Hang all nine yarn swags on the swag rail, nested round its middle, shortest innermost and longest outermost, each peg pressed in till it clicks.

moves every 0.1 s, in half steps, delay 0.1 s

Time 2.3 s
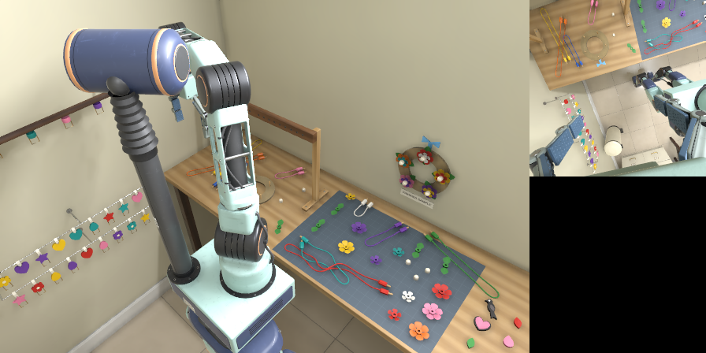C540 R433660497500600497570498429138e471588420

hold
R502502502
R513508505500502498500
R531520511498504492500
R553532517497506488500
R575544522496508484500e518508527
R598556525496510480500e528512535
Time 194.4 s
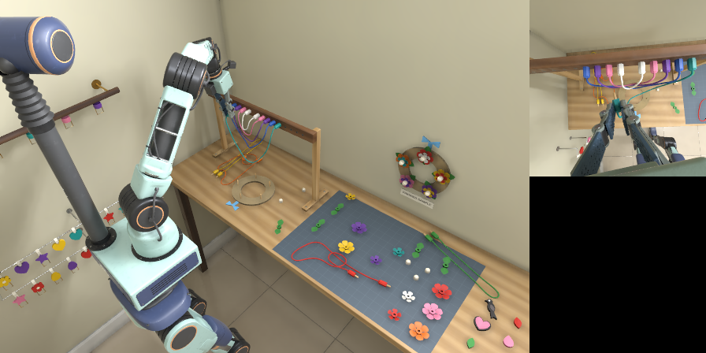C540 R446688571515597520581500442014e440605473

R449510583502520500500e474546586
R479520570502514500500
R505528558502508500500
R519528541
R520522526
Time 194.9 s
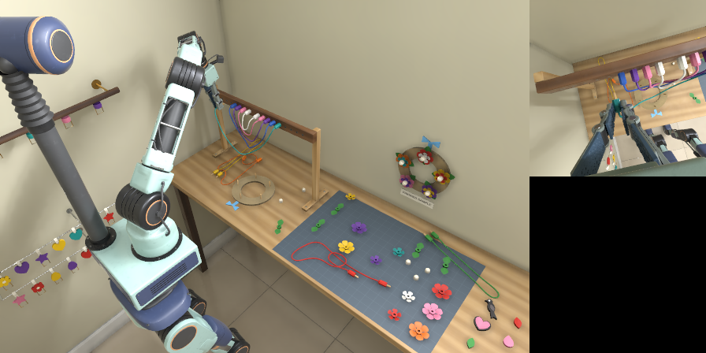C540 R438693590518597518572499431014e436617492

R513512511
R505504503
hold
hold
hold
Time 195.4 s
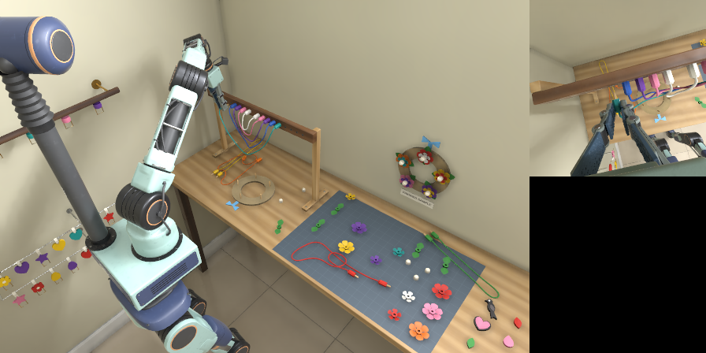C540 R441695593518597519572500431014e437618493

hold
hold
hold
hold
hold
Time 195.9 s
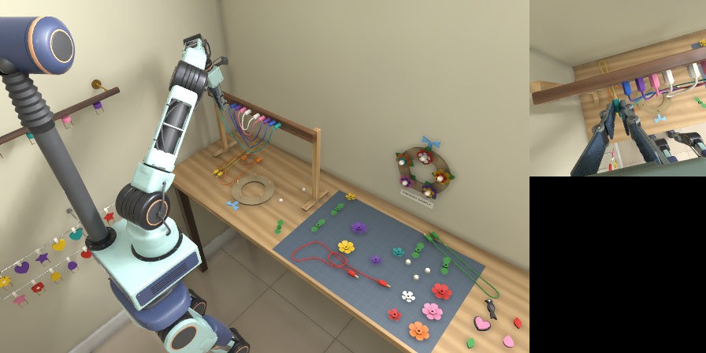C540 R441695593518597519572500431014e437618493

hold
R502498502
R505498505
R508498508
R510500510
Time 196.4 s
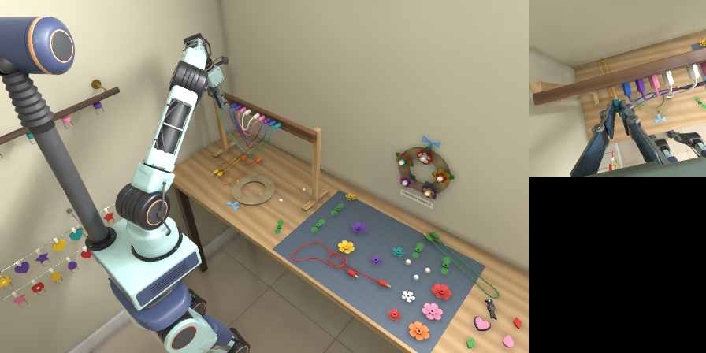C540 R441695593518597519572500431014e437619493

R510500510
R510500510
R508500510
R508500510
hold
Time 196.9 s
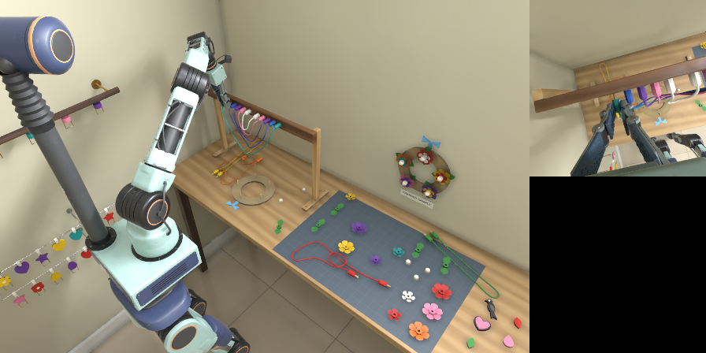C540 R444695596518597518572499431014e437622496

R505500505
hold
R505500505502500500500
hold
hold
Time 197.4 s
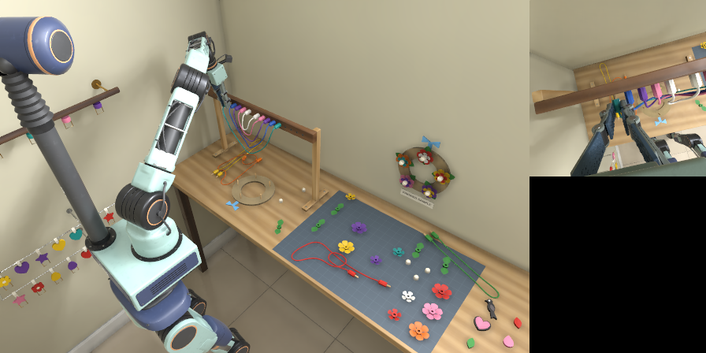C540 R444695596518597518572500431014e437622496

R511500512
R519502520
R522502524
R524502523
R524502523
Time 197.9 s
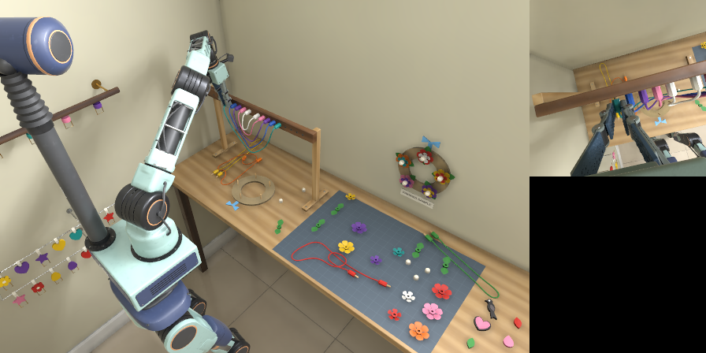C540 R445695597517597516572499431014e436626499

hold
hold
hold
hold
hold
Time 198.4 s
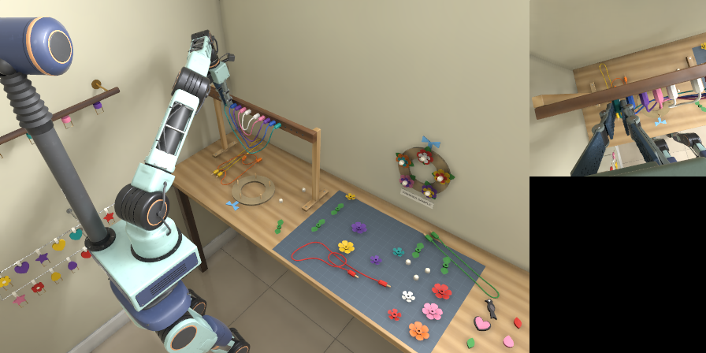C540 R446695598517597516572499431014e436626499

hold
hold
hold
hold
hold
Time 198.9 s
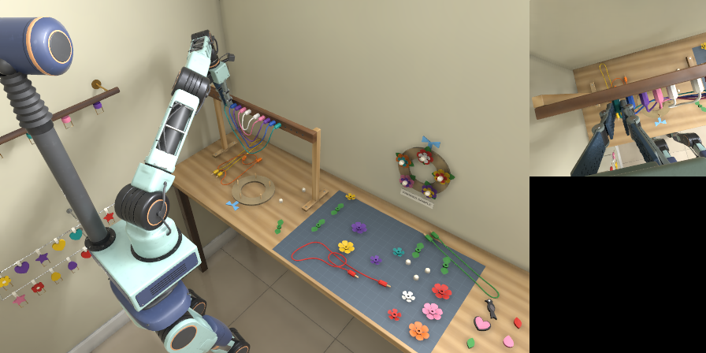C540 R446695598517597516572499431014e436626499

hold
hold
hold
R508502508
R498502500505500497510
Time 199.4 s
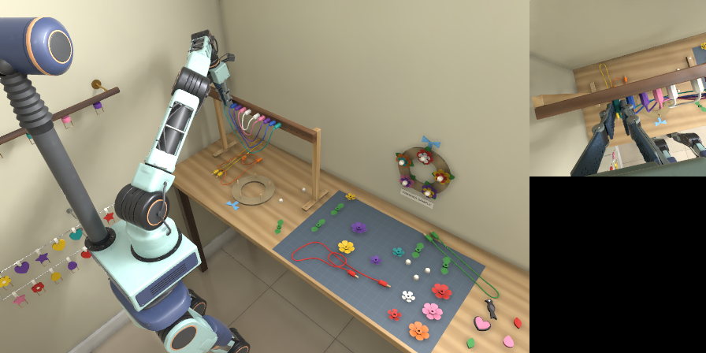C540 R446695598517597517572499431014e437625499

R498502498503500497503
R495498497
R496484493
R489470488500500502503
R470464468500496500500e501464467
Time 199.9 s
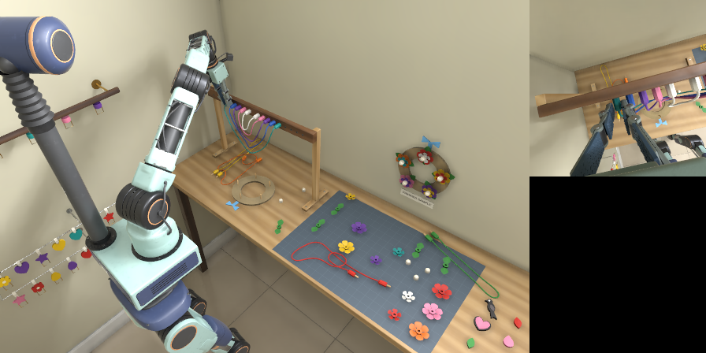C540 R444692597518597519572500431017e436621496

R455470445500494500500e502444446
R462494421502488500500e509432420
R481524400502482500500e515430402
R506546390500480500500e518440400
R521552393500478500500e516452406
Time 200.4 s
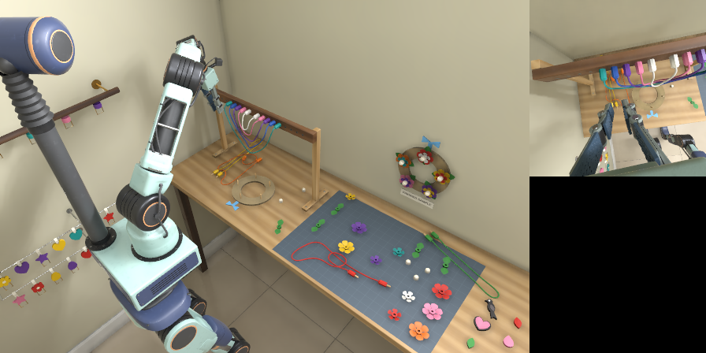C540 R438693575516596523580500440021e439604474

R527556393500478502500e513460411
R529556393500478502500e507468414
R531556393500478500500e503474421
R530556395500478500500
R529558393500478500500
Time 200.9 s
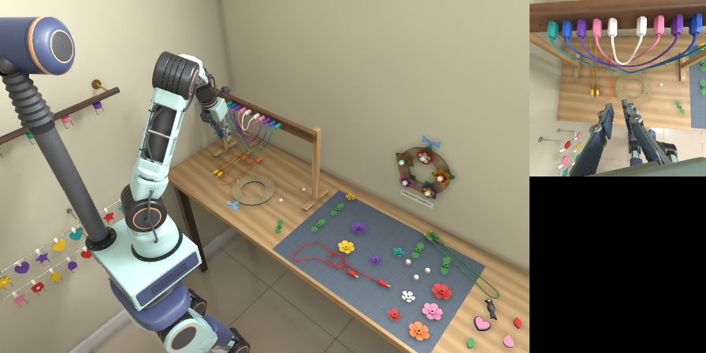C540 R446708546511595528591501459021e440596451

R529558393500478500500
R529556393500478500500
R532554394502478500500e520502434
R532554394502478500500
R530554397500478500500
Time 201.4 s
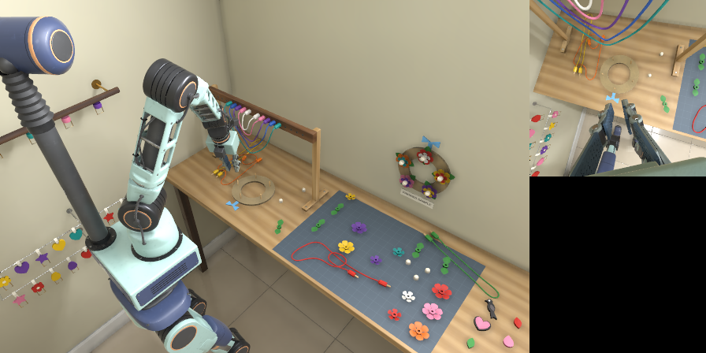C540 R454723517505595532598502479021e443594434

R523546413500482500500
R516532437500488498500
R510518463498494498500
R504506489498498500500
hold
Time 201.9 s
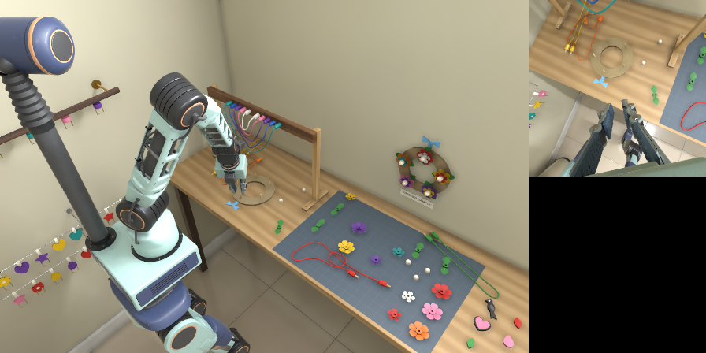C540 R458731503502595533599502489021e447597424

hold
hold
B501498500
B502495500
B502491500
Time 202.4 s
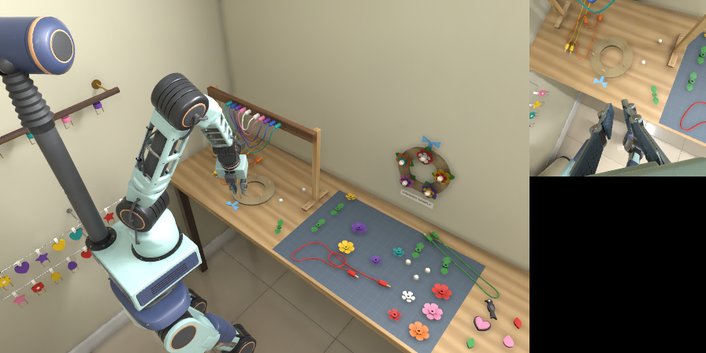C540 R458731503502595532599502489021e448597424

B503488500
B504485500
B504482500
B505479500
B506476500
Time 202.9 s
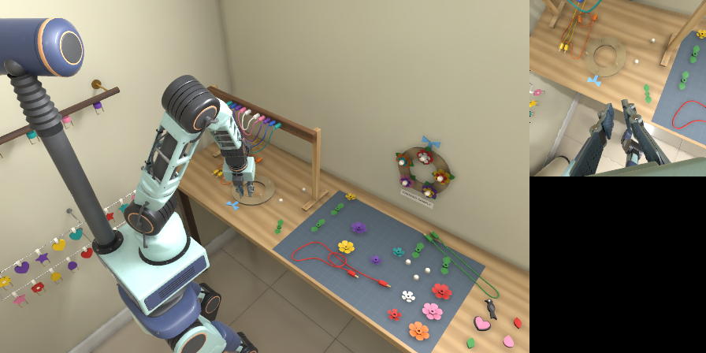C540 R466731498502595532599502489021e456597420

B507474500
B507472500
B508469500
B508467500
B509465500
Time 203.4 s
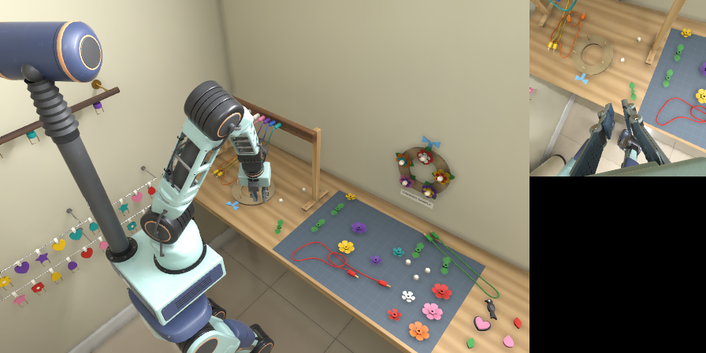C540 R480731489502595532599502489021e470597411

B509464500
B509462500
B509462500
B510461500
B510460500
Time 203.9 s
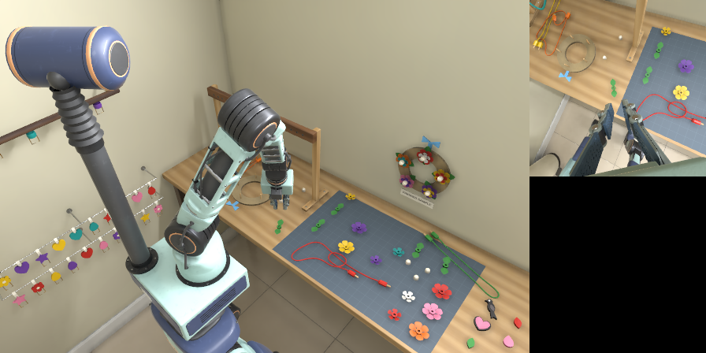C540 R498731478502595532599502489021e488597400

B510461499
B510461499
B510462500
B510462500
B509464500
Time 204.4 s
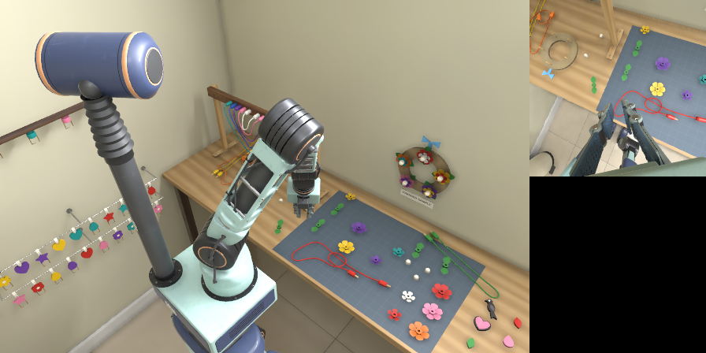C540 R517731467502595532599502489021e507597389

B508465500
B508467500
B508468500
B508471500
B507473500
